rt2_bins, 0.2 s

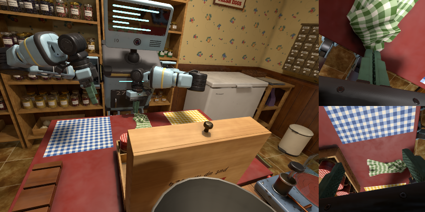R 419 -215 185, 5 26 -96, -100 -2 -6, 100. L 298 -8 29, 10 -6 -99, 34 -93 9, 2. Base. Camera 1062 -180 468, -83 34 -45, 33 94 11

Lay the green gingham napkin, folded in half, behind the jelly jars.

0 128 128 128 128 128 128 23 128 128 128 128 128 130 186 128 128 128
